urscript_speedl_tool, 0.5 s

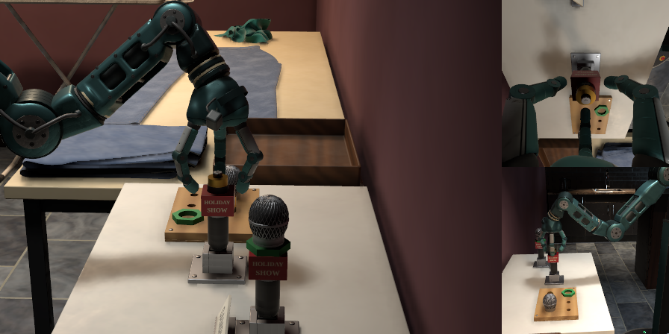R -47 447 1211, 0 100 -1, -86 0 52, 67, tips 0 -42 152, 36 21 152, -36 21 152. Base. Camera 605, 0 33 94, 100 -1 0

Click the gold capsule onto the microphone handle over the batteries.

speedl(in_tool([0.000, -0.001, -0.060, 0.00, 0.00, 0.00]), a=5)
rq_move(139)
set_thumb([0.000, 0.000, 0.000])
set_index([0.000, 0.000, 0.000])
set_middle([0.000, 0.000, 0.000])
set_base([0.000, 0.000, 0.000])
